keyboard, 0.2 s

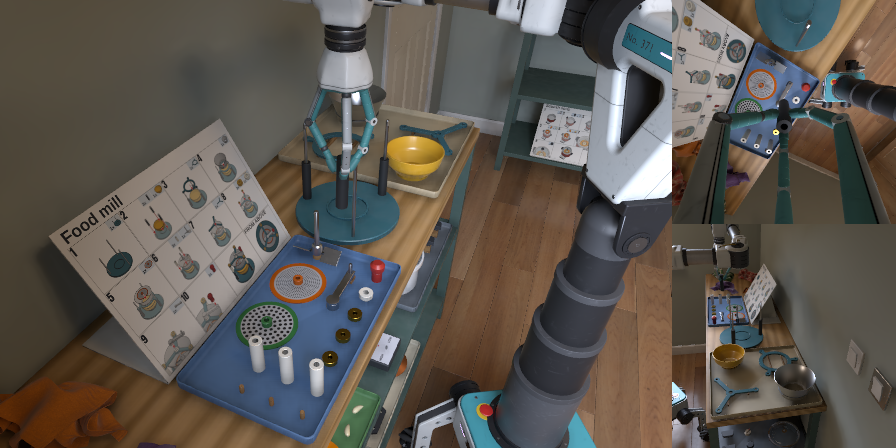R 14 439 727, 0 100 -1, 91 0 -43, 17, tips 0 -15 199, 13 7 199, -13 7 199. Base. Camera 717, 0 61 79, 100 -1 0

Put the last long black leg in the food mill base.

> d9 r16 w44 x14
